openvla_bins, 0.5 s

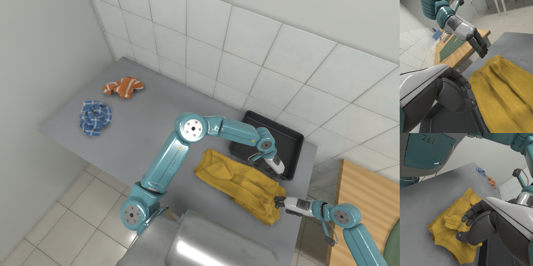R 346 314 754, -7 48 88, -87 -47 18, 27, tips 15 26 125, 21 68 125, 4 67 125. L 299 175 813, -8 48 87, -87 -47 18, 27, tips 15 -26 124, 21 -68 125, 4 -68 126. Base. Camera 1692, 7 -47 -88

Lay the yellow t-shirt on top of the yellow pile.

95 123 130 128 128 128 72 128 128 128 128 128 128 128 128 128 140 142 139 128 128 128 74 128 128 128 128 128 128 128 128 128 128 128 128
